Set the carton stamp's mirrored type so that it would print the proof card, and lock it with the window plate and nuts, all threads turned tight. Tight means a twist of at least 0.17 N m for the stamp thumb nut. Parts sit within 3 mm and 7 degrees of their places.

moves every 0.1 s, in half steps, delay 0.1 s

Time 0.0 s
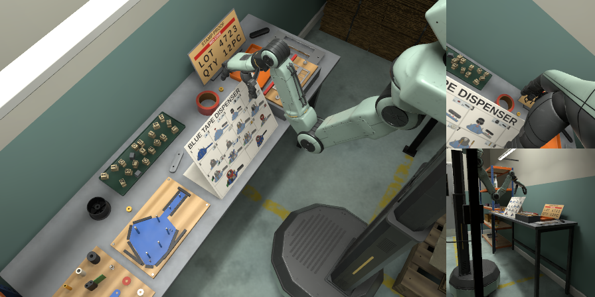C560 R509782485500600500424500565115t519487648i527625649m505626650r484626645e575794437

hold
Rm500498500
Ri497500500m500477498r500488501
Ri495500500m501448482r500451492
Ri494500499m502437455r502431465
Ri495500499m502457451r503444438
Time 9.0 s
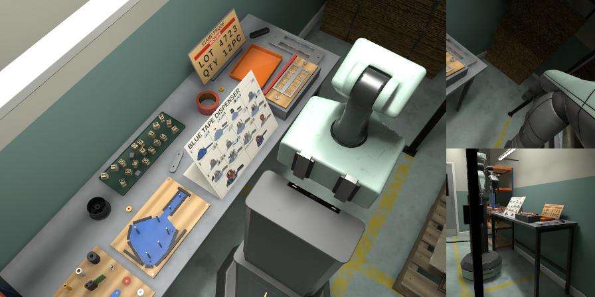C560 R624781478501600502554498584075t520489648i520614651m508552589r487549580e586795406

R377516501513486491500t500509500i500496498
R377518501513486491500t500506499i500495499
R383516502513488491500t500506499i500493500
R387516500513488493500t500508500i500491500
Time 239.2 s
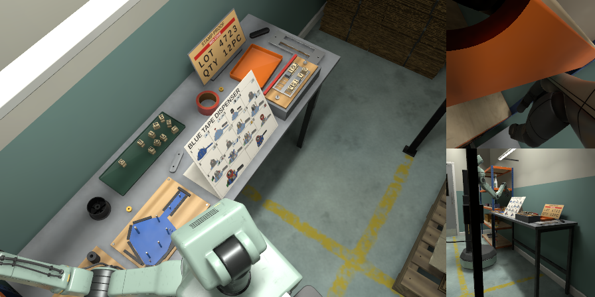C560 R318788312500600500400500504014t520533649i520579651m508552590r487549580e410790311

hold
hold
hold
hold
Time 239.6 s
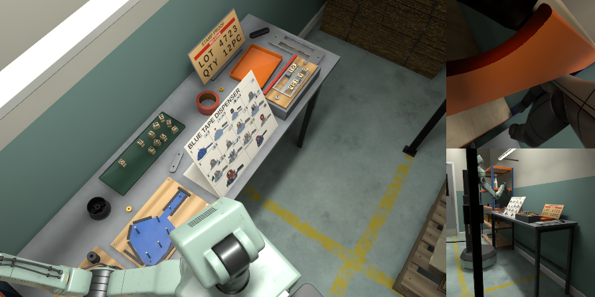C560 R317788311500600500400500503014t520533649i520579651m508552590r487549580e410790311

hold
hold
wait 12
R514500518
R528500537
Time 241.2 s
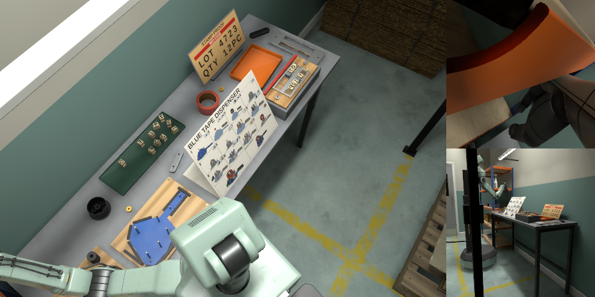C560 R317788311500600500400500503014t520533649i520579651m508552590r487549580e410790311

R544500561
R556498578
R562504585500504500500
R557512586500508498500
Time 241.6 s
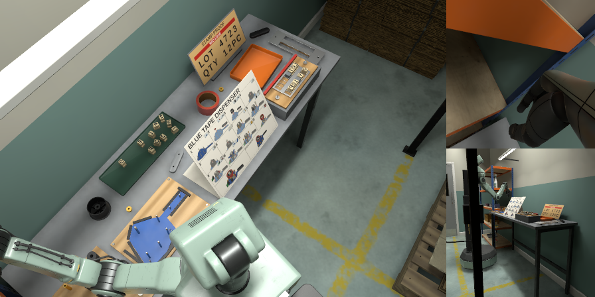C560 R325788321499600500400499503014t520533649i520579651m508552590r487549580e414795319

R549524588500516498500
R543532589500526498500
R539536591500530498500
R537540590500530498500
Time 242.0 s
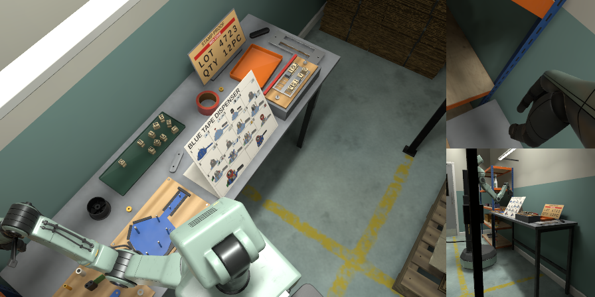C560 R337793343499600500401499516014t520533649i520579651m508552590r487549580e422801327

R537540590500532498500
R535538586502532500500
R533534574502526500500
R524526557502520498500
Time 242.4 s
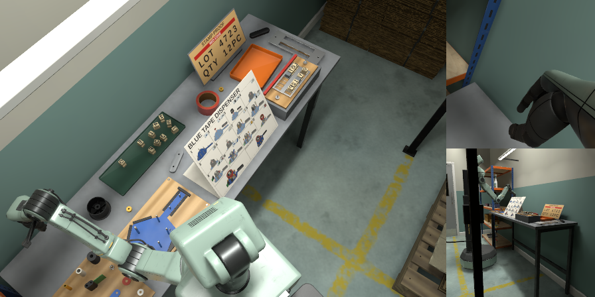C560 R344801361500600499407500536014t520533649i520579651m508552590r487549580e430806333

R513516531502512498500
hold
hold
R500498498500500500500
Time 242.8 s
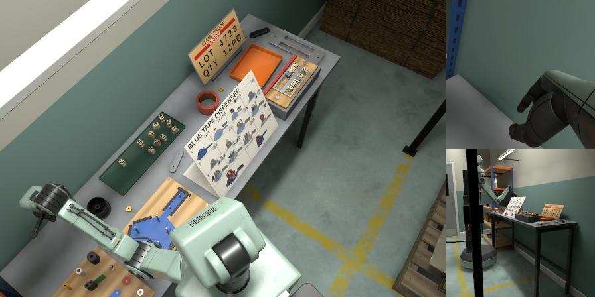C560 R349806371500600500412500548014t520533649i520579651m508552590r487549580e433808335

R502500504t500502500i500498500
R514506520500508500500t500503500i501495499
R530514537500516500500t500506499i501492498m500500497r500500498
R548522559500522500500t500501500i500500499m499500500r500499500
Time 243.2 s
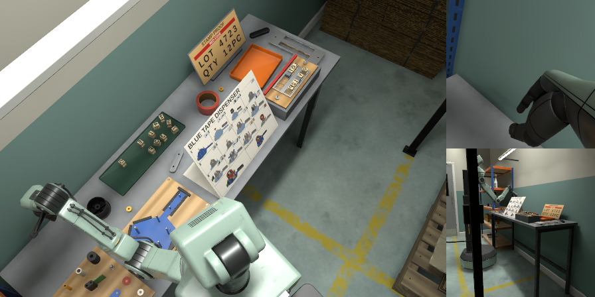C560 R350806373500600500413500550011t520534649i521577650m508552590r487549580e433809335

R562528579500530500500i499503500m500500501r500500501
R571530588502534500500i499504501
R575532590502536500500
R573532592502536500500
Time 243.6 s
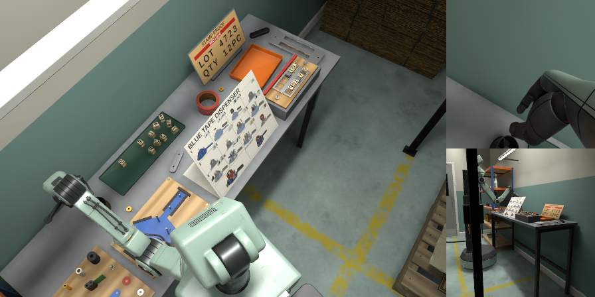C560 R363812389500600500426500567010t520536649i521577650m508552590r487548580e441813338

R573532592502536500500
R573532592502536500500
R575534592502536500500
R575532592502536498500
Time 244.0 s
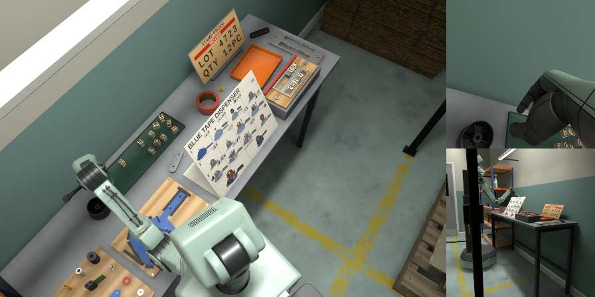C560 R377818407499600500444499583010t520535649i521577650m508552590r487549580e450816343

R573532592502536498500
R573532592502536500500
R573532592502536500500
R573530592502536500500
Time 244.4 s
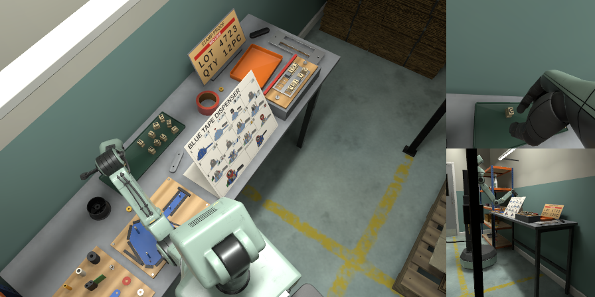C560 R395826431499600501472499596010t520535649i521577650m508552590r487549580e456816348

R573530594502536498500
R573532594502536498500
R573534592504536498500
R568536585504534498500
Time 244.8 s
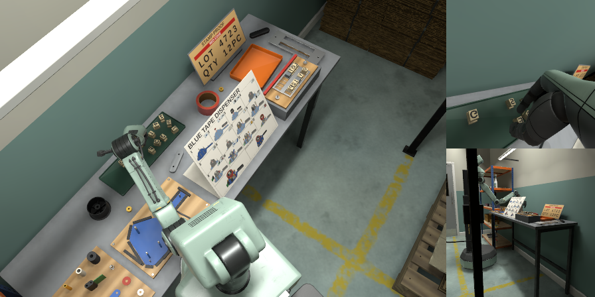C560 R411833451500600501500499600010t520535649i521577650m508552590r487549580e459813356

R559538574504530500500
R539536550502520500500
R519532526502510500500
R505520509
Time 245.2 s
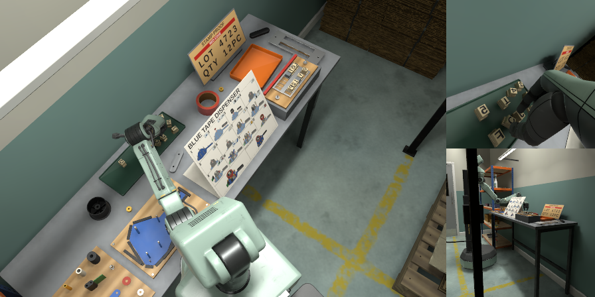C560 R423841466500600501520499598010t520535649i521577650m508552590r487549580e461809363

R500506500
R498500500502500498500
hold
hold
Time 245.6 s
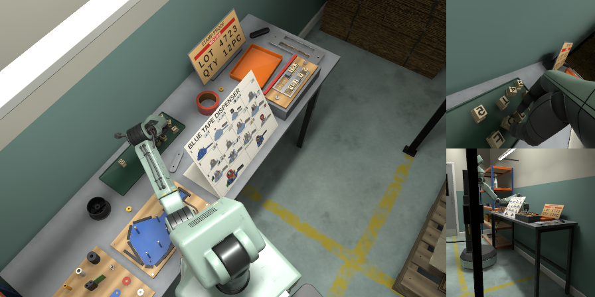C560 R425844469501600502523498597010t520535649i521577650m508552590r487549580e461809363

R498506500
R494514499500498500500
R494520499500496500500
R496520500
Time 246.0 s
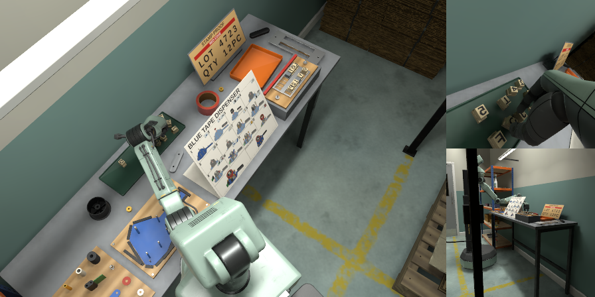C560 R424845469501600503522497597010t520535649i521577650m508552590r487549580e461809363

R498518500
R500514500t500502500i500499500
R500510500t500505500i501495500
R500508500t500505500
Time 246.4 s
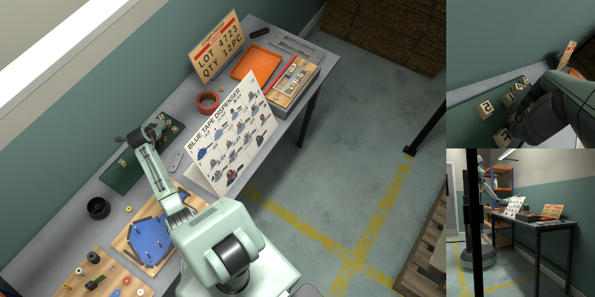C560 R424850469501600502521497598010t520536649i521577650m508552590r487549580e461810362

Rt500505500i501495500
Rt500502499i500498499
Rt500506498i500494498m500500497r500500497
Rt501511496i502489496m500499496r500500496
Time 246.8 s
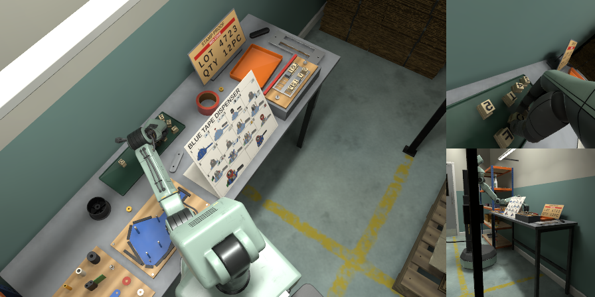C560 R424851469501600503521497598004t520540649i521573650m508552590r487549580e461810362

R500496500i502489497m500500496
R500478500t501511497i502488497m500500496r500500497
R500460498500498500500m500500496r500500497
R495456493500488500500m500500496r500500497
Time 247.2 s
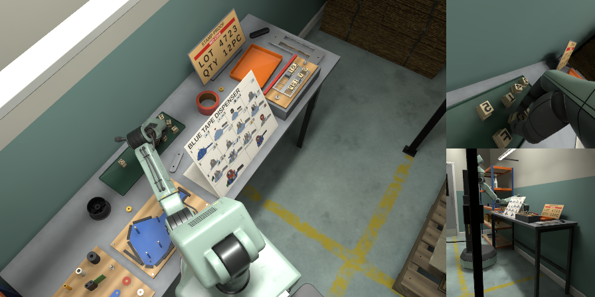C560 R424848469501600503521497598003t520541648i522572650m508552584r487549575e461810362

R489466489500476500500i501489496m500500496r500500497
R480478480500460500500m500500496r500501497
R471488471500446500500
R467494466500436500500m500501497r500501497
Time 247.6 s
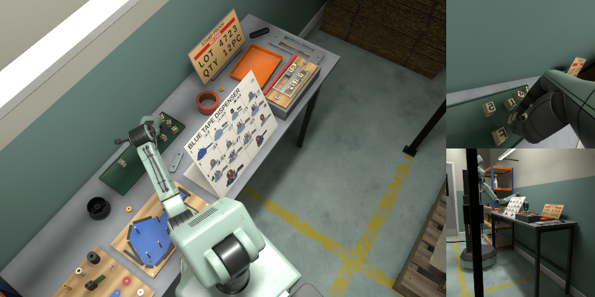C560 R420841465500600503497497600003t520540648i521572650m508552579r487549571e463811361

R468498464500434502500
R468500464500432502500
R465500466500432502500m500501499r500502498
R463498466500432502500
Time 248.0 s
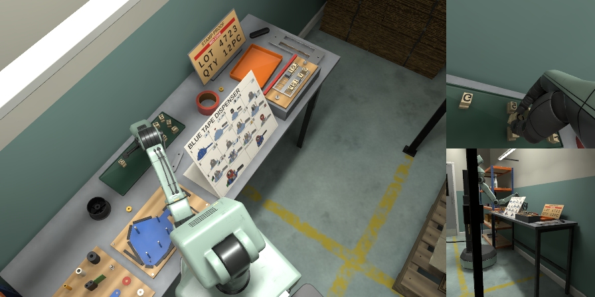C560 R413841457499600504449496586003t520540648i521572650m508553577r487550569e467814359

R466500464500432502500
R467502466500436502500
R471506471498442502500
R478518478498454502500
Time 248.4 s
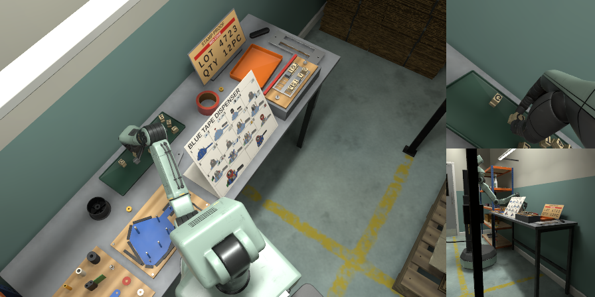C560 R405841450497600504414496551004t520540648i521572650m508554576r487552567e468813361

R486530484498470502500
R493540491498486502500
R498538498
R500524500
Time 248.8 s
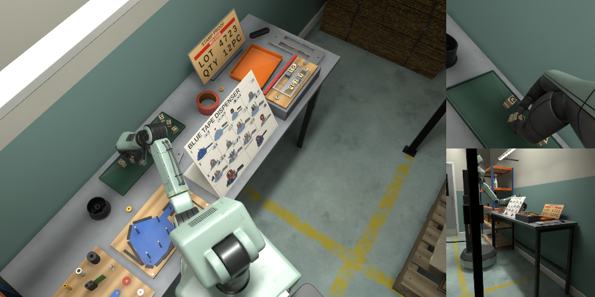C560 R402848447496600502406496533004t520540648i521572650m508554576r487552567e468811363

R500508500
hold
hold
R500502500
R500506500
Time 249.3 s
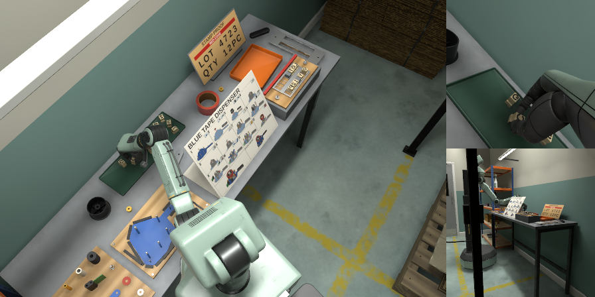C560 R403850447496600502406495533004t520540648i521572650m508554576r487552567e468811363

R498508498
R498504498500498500500t501509498i501492498
Rt500503499i500497499
Rt500499500i500501500
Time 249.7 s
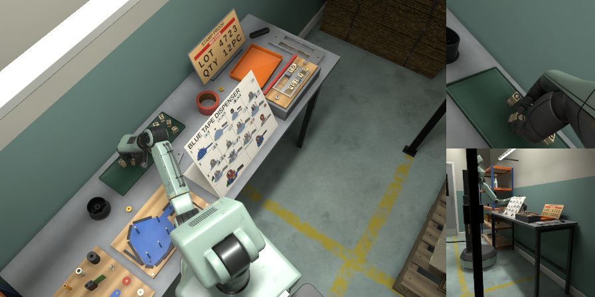C560 R402851446496600502406495533004t519540648i521572650m508554576r487552567e468812363

hold
Rt500499500
Rt500499500i500501500
Rt500498500i499502500
hold
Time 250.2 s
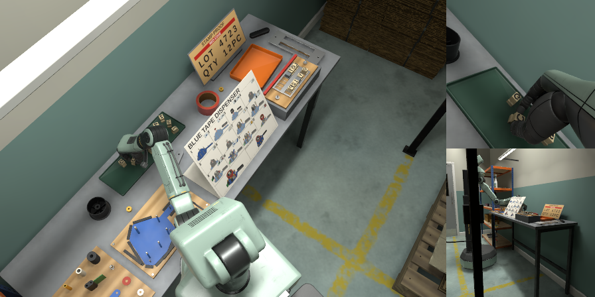C560 R402851446496600502406495533007t519538648i521574650m508554576r487552567e468812363

Ri500501500m500500502r500499502
Rt500499500i500501500m500498505r500497507
Rm500498509r500497508
R500494500i500501500m500500506r500498508
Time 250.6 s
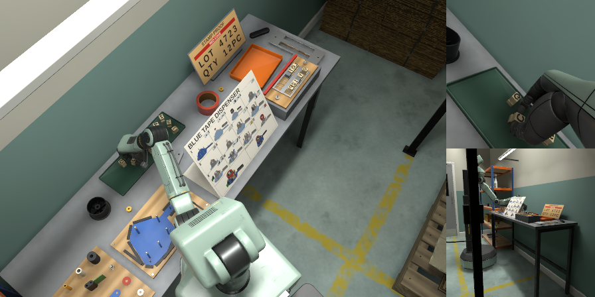C560 R402851446496600502406495533009t519537648i521576650m508553578r487550570e468812363

R500486500m500500503r500500505
R500478500m499500503r500500504
R502476502500504502500t501499500
R505482509498516502500m500500503
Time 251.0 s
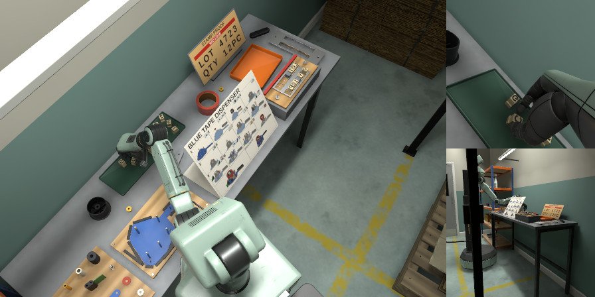C560 R402848446496600502406495533009t519536648i521577650m508552585r487549579e468811363

R510490517496530500500t500499500m500500503
R517494530494550501500
R522492538494564503500
R526490541494570503500
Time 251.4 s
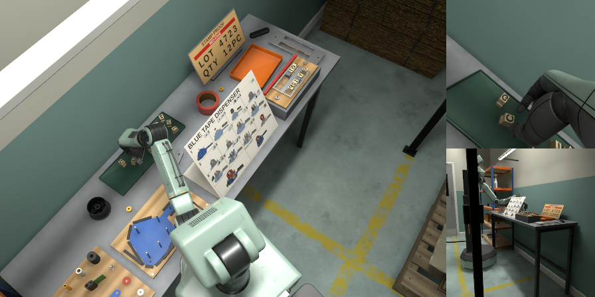C560 R405845450495600500416496554010t520535648i521577650m508552589r487548580e468812362

R526490541496574504500
R526492541495574506500
R524492541497572506500
R524490541497572506500
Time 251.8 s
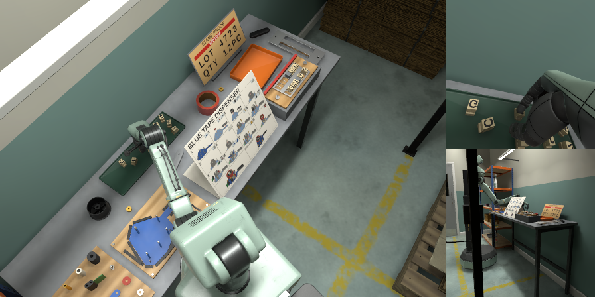C560 R409844458491600498451497587010t519535648i521577650m508552589r487548580e467813361

R524490539499572506500
R524492539499572506500
R524492539501572506500
R524496539501568506500
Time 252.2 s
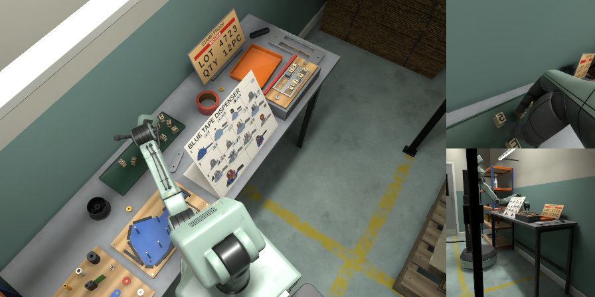C560 R415841469484599503511499599010t519535648i521577650m508552589r487548580e463810363

R521502534502562504500
R516512524502546502500
R509522513502528500500
R503520506502514500500
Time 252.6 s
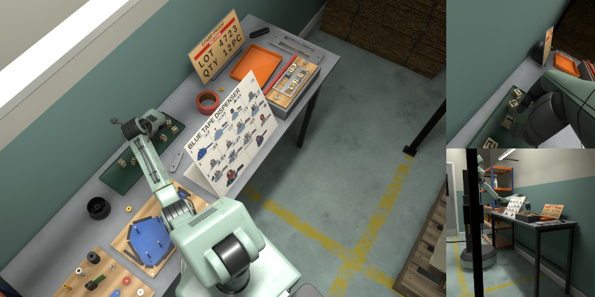C560 R420842476483598511553499585010t519535648i521577650m508552589r487548580e458804368

hold
hold
R496508502
R491516505
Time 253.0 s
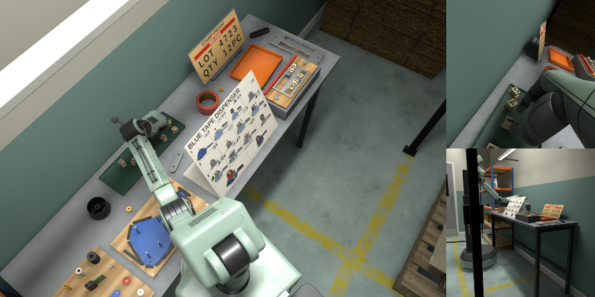C560 R420844477483598513558499581010t519535648i521577650m508552589r487548580e457803368

R489520505
R492518503
R498516502
R500514500t500501500i500499500
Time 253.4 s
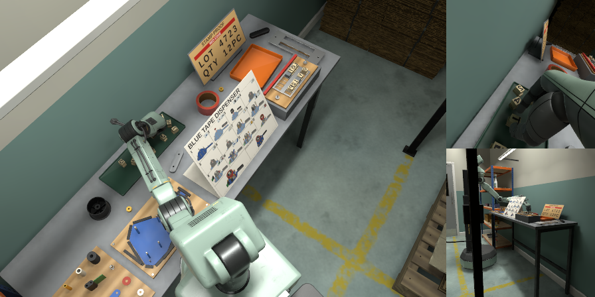C560 R418848478484598513558499581010t519535648i521577650m508552589r487548580e456802369

R500512500500500500500t500504500i500495500
R500510500
Rt500504500i500495500
Rt500501500i500499500
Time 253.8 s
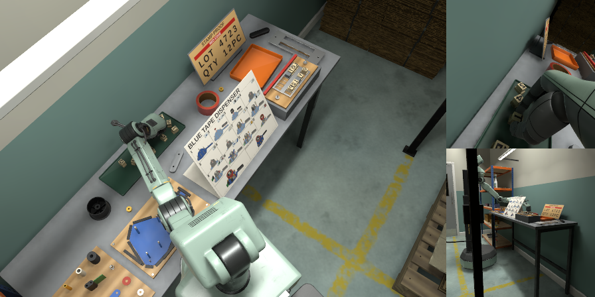C560 R418851478484598513558499581007t520537648i521574650m508552589r487548580e456802369

Rt500503499i501496499r500500499
Rt501508498i502491497m500500497r500500497
R500498500t501512497i502488496m500500496r500500496
R500478500m500500496r500500496
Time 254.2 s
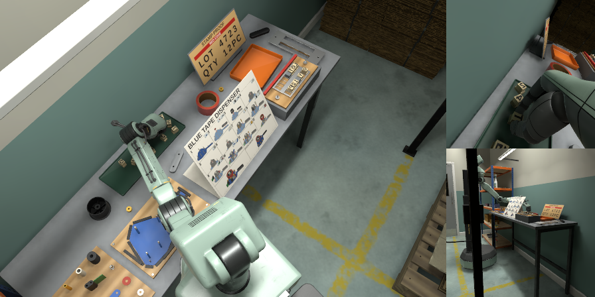C560 R418851478484598513558499581004t520539648i522571650m508552587r487549578e456802369

R498456498500498500500t501512496i501488496m500500496r500500497
R495454489500488500500m500500496r500500497
R490466479500472500500m500500496r500500497
R481482466500454500500m500500496r500501497
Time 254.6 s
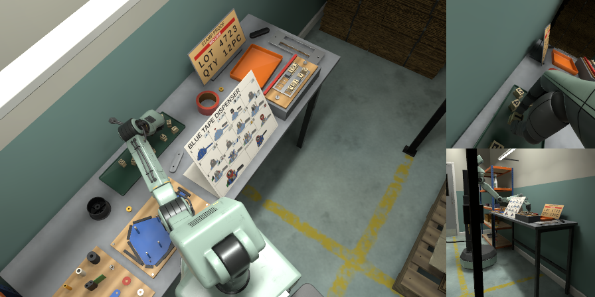C560 R418844477483598512555499584003t519540648i521571650m508553583r487549574e456802369

R476490455500440500500m500500496r500501497
R473496449500432500500
R471498447500428500500m500501497r500501497
R471498447500428502500
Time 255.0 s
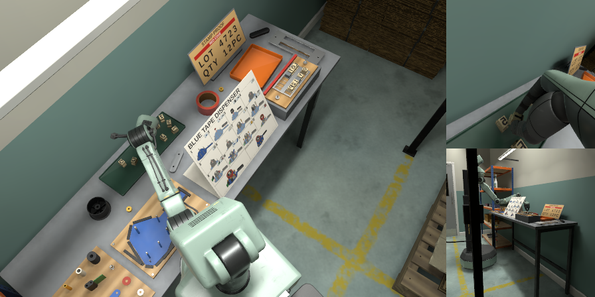C560 R412841466480598503508498600003t519540648i521571650m508553578r487550570e462811361

R471500449500428502500
R471500449500428502500r500501499
R469498447500428502500
R469500447498428502500
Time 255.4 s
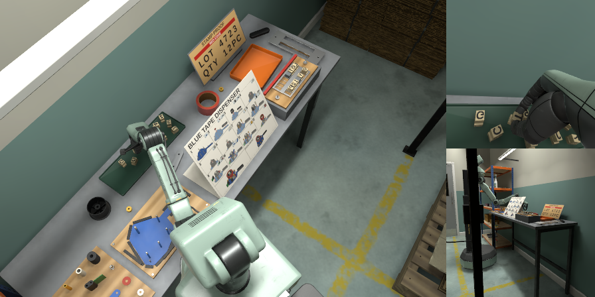C560 R406841455481598495461497592004t519540648i521571650m508554576r487551568e467814359

R469500447498428502500
R469502449498430502500
R473506453498434502500
R478516463498448502500
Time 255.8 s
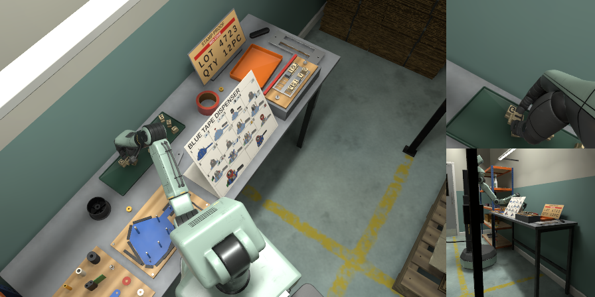C560 R399841442488598485415497553004t519540648i521571650m508554576r487551567e468812362

R485528474498466502500
R493538487496484502500
R498540496498494502500
R500526500
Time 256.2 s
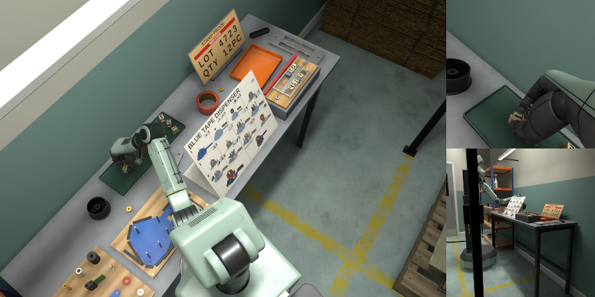C560 R396848437490598481406497533004t519540648i521571650m508554576r487551567e466810365

hold
R500500500500502500500
hold
R500500500
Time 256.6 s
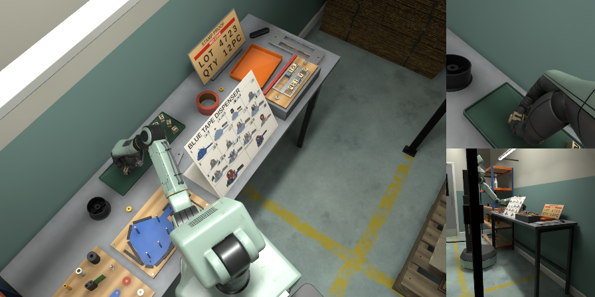C560 R396850437490598481406497533004t519540648i521571650m508554576r487551567e466810364

R500502500
R500506500
R500506500
R500504500t501509498i501491498
Rt500503499i500497499
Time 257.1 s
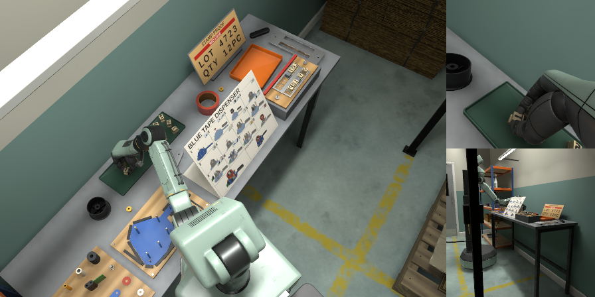C560 R396851437490598481406497533004t519540648i521571650m508554576r487551567e466810364

Rt500499500i500500499
Ri500501500
Rt500499500
Ri500501500
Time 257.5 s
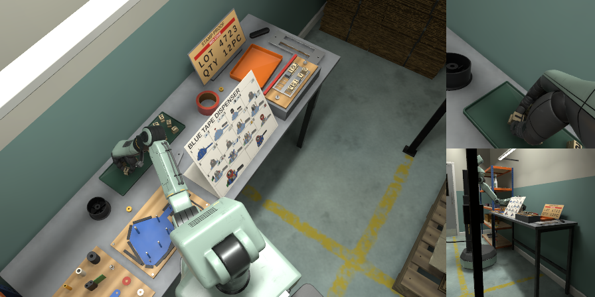C560 R396851437490598482406497533006t519538648i521573650m508554576r487551567e466810364

Rt500498500i500501500
hold
hold
R500494500i499502500m500499506r500498505
R500486500m500499505r500497508
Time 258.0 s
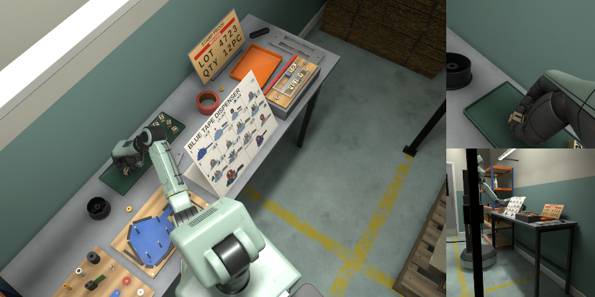C560 R396851437490598481406497533009t519536648i521574650m508554576r487551567e466810364

R500476500m500499509r500498509
R502472502500502498500t500499501i500501500r500499507
R508470517502508498500i500501500m500500506r500500504
R516470536506518497500r500500502
